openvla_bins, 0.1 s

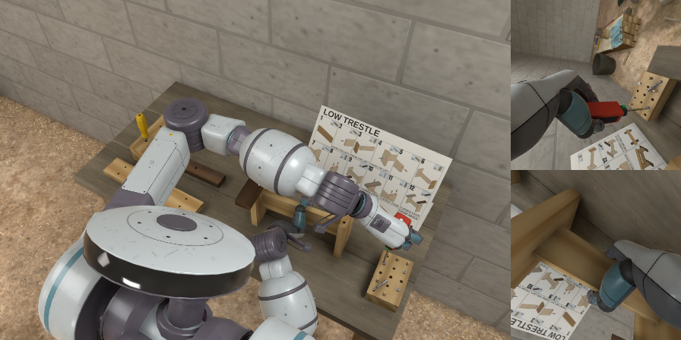R 162 96 1375, 43 -80 43, 12 52 85, 24, tips 23 28 150, 30 80 151, 7 66 151. L 365 153 1136, 51 9 86, -70 -54 47, 35, tips 21 -29 153, 29 -85 154, 6 -85 154. Base. Camera 1222, -4 -64 -77

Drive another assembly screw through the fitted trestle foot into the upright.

128 128 128 128 128 128 21 128 128 128 128 128 128 128 128 128 128 128 128 128 128 128 43 128 128 128 128 128 128 128 128 128 128 128 128
